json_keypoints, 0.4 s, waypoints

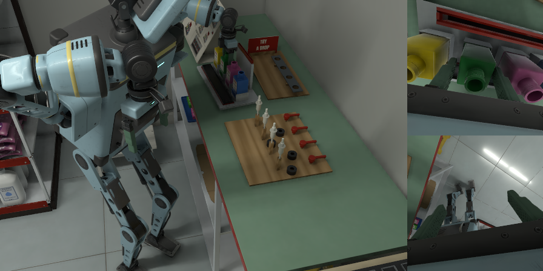R 356 -244 429, 0 0 -100, 0 -100 0, 110. L 73 621 110, 0 0 -100, 78 -63 0, 64. Base. Camera 888 -787 1091, -42 62 -67, 83 56 0
{"right": {"points": [356.0, -244.2, 548.6, 356.4, -179.2, 428.6, 356.4, -309.2, 428.6]}, "left": {"points": [73.4, 621.4, 229.7, 105.9, 594.8, 109.7, 40.4, 647.7, 109.8]}, "base": [0.0, 0.0, 0.000]}

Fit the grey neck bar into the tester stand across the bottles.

{"left": {"points": [77.8, 624.4, 285.9, 111.0, 598.7, 165.9, 44.1, 649.8, 165.9]}}
